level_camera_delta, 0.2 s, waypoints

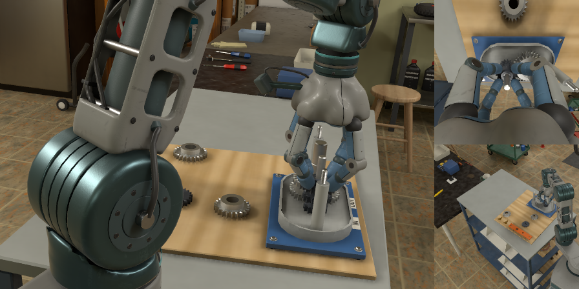R 173 341 710, 0 100 0, 80 0 60, 32, tips 0 -25 155, 26 0 156, 0 26 156, -25 0 156. Base. Camera 436, 2 39 92, 100 -5 0

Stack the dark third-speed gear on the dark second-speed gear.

R500499500500500500485t500513493i475500486m500475486r525500486 B500500500
